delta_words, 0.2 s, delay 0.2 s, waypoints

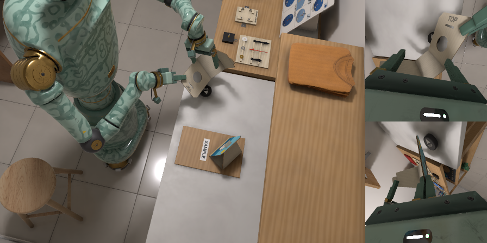R 21 1110 686, 80 46 38, -59 74 32, 2. L 114 1058 728, 29 94 -19, -82 35 46, 99. Base. Camera 2029, 2 92 40, 100 -2 0

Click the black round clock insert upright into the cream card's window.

R left 19 down 8 away 7 tipnear 1 ccw 2 tipright 2 open 1 L left 3 down 18 near 11 tipaway 7 cw 6 close 3 B500500500
